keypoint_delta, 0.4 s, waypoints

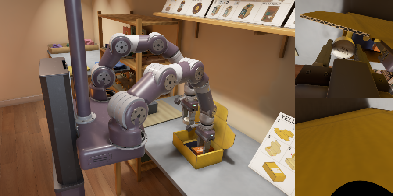R 292 708 981, 0 100 -1, 38 -1 -92, 39. L 231 618 1120, 0 100 0, 39 0 -92, 54. Base. Camera 756, 1 40 92, 100 -2 0

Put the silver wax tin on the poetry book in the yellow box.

R499517500497499512507499490 L501500500496500508503501493 B500500500
